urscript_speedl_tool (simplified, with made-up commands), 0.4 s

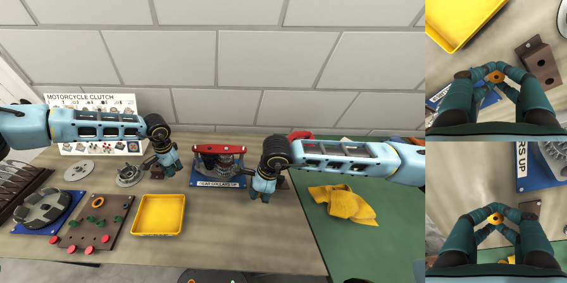R 157 486 229, 0 100 0, 22 0 98, 0, tips 20 -2 129, 19 6 130, -19 4 129, -19 -6 130. L -165 485 322, 0 100 -1, -78 0 63, 0, tips 20 6 130, 19 -6 130, -19 -8 130, -19 8 130. Base. Head -2 45. Camera 561, 0 70 71, 100 0 0

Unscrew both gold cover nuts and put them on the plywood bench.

right: speedl(in_tool([-0.004, -0.005, 0.096, 0.01, 0.00, 0.07]), a=5)
right: rq_move(255)
right: set_thumb([0.000, 0.000, 0.000])
right: set_index([0.000, 0.000, 0.000])
right: set_middle([0.000, 0.000, 0.000])
right: set_ring([0.000, 0.000, 0.000])
left: speedl(in_tool([0.003, 0.001, 0.095, 0.00, 0.00, 0.07]), a=5)
left: rq_move(255)
left: set_thumb([0.000, 0.000, 0.000])
left: set_index([0.000, 0.000, 0.000])
left: set_middle([0.000, 0.000, 0.000])
left: set_ring([0.000, 0.000, 0.000])
set_base([0.000, 0.000, 0.000])
set_head([0.00, 0.00])
